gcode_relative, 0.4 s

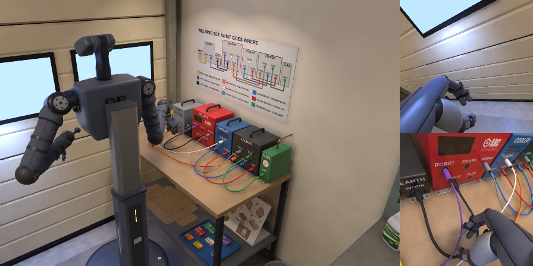R 283 -553 942, 36 5 -93, -77 -55 -33, 23, tips 15 28 125, 24 66 125, 6 66 125, -10 41 66, -21 39 60. L 288 200 987, 16 -11 -98, -87 -49 -9, 23, tips 15 -28 124, 23 -66 125, 6 -66 125, -10 -40 66, -21 -39 59. Base. Camera -1398 636 1938, 68 -59 -44, -64 -76 3

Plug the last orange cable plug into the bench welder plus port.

T1 G91 G1 X4.9 Y10.5 Z-3.2 A-1.5 B1.5 C5.5 S26.4
T1 M100 (thumb) -0.2 -2.0 0.0
T1 M100 (index) 0.0 2.4 0.0
T1 M100 (middle) 0.0 2.4 0.0
T2 G91 G1 X0.0 Y0.0 Z0.0 A0.0 B0.0 C0.0 S23.8
